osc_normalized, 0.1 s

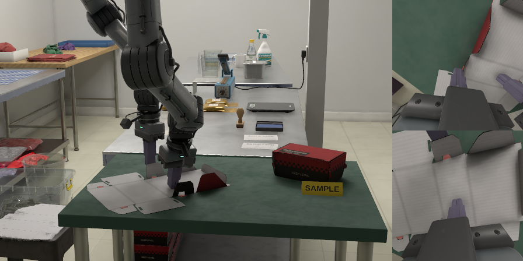R 229 -69 17, 4 32 -95, 99 -11 0, 0. L 237 66 49, 0 0 -100, -1 -100 0, 0. Base. Camera -600 -1349 551, 56 79 -24, 81 -58 -1

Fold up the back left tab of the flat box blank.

[0.000, 0.000, 0.000, 0.000, 0.000, 0.000, 0.89, -0.003, -0.045, -0.019, -0.113, 0.003, -0.001, 1.00, 0.000, 0.000, 0.000]
